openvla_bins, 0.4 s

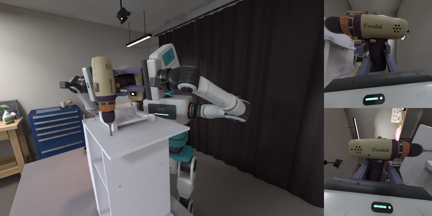R -136 -83 459, 88 6 -48, 10 94 31, 60. L -155 -106 504, -90 -9 43, -10 -91 -40, 47. Base. Camera 703, -3 -98 -22

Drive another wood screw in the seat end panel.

128 131 129 128 128 128 100 128 132 129 128 128 128 74 128 128 128
